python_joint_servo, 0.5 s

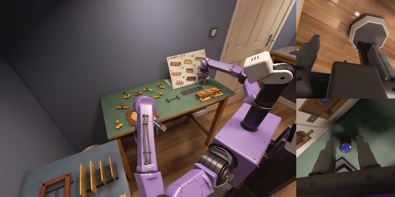R joints 117 59 60 65 69 110 17, 564 -500 22, 0 0 -100, -77 -64 0, 40. L joints 166 78 52 115 10 -160 110, 350 360 192, 0 0 -100, 0 -100 0, 94. Torso joints 603. Base. Camera 32 585 748, 62 -48 -63, -65 -75 -7
right.servo_j([2.039, 1.038, 1.055, 1.129, 1.210, 1.913, 0.288])
right.gripper.move(0.040)
left.servo_j([2.893, 1.358, 0.910, 2.007, 0.173, -2.791, 1.917])
left.gripper.move(0.094)
torso.move(0.603)
base.move(0.000, 0.000, 0.000)

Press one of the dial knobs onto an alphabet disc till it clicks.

right.servo_j([2.023, 1.043, 1.059, 1.135, 1.216, 1.893, 0.300])
right.gripper.move(0.000)
